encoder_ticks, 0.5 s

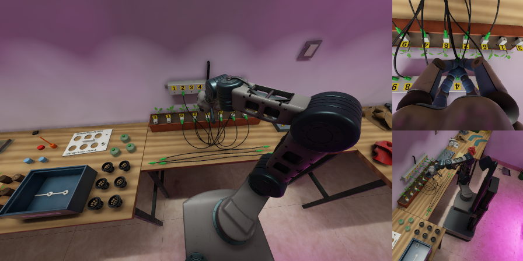R joints 54 -95 -6 114 28 38 -30, 550 31 273, 60 3 -80, 55 72 43, 0, tips 0 -11 160, 15 0 160, 0 8 157, -9 0 158. Torso joints 536. Base. Head -8 50. Camera 16 152 724, 64 -9 -77, -14 -99 0
2665,965,1977,3343,2369,2485,1707,0,0,-11,160,15,0,160,0,8,157,-9,0,158,536,0,0,2048,1956,2616

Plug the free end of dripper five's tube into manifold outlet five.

2660,1053,2129,3124,2470,2556,1672,0,0,17,140,-25,0,130,0,-25,131,25,0,132,536,0,0,2048,1956,2616
